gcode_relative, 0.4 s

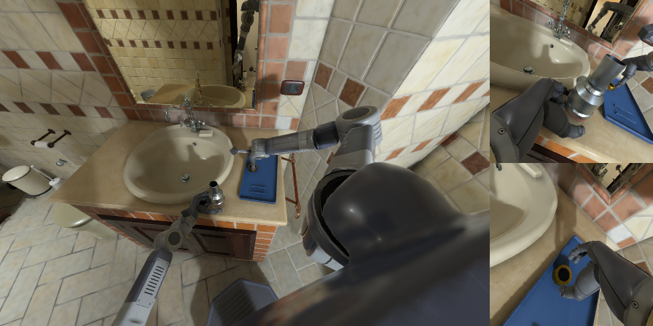R 533 -395 48, 0 0 -100, 83 -56 0, 60, tips 15 9 124, 24 84 126, 7 84 125, -10 40 66, -21 39 60. L 457 -138 28, -11 -86 -50, -99 13 0, 49, tips 15 -3 124, 15 -90 126, 6 -44 75, -10 -40 66, -21 -39 59. Base. Head -35 48. Camera 98 -46 671, 55 -38 -75, -57 -82 0

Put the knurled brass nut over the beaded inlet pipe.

T1 G91 G1 X0.0 Y-0.3 Z-18.3 A0.0 B0.0 C0.0 S59.6
T2 G91 G1 X0.0 Y0.0 Z0.0 A0.0 B0.0 C0.0 S42.1
T2 M100 (thumb) 0.4 -5.3 0.0
T2 M100 (index) 0.0 3.7 0.0
